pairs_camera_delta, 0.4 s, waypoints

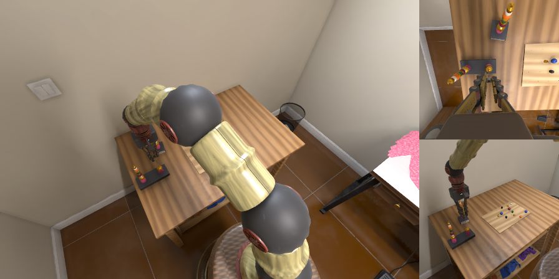R -266 74 903, 0 58 81, 84 -44 32, 13. Base. Camera 977, 0 -58 -81

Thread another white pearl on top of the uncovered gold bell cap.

position x=+0 y=+10 z=+13 rotation rx=+0.1 ry=+0.0 rz=+0.0 grip=-9 | base forward=+0 left=+0 turn_left=+0.0
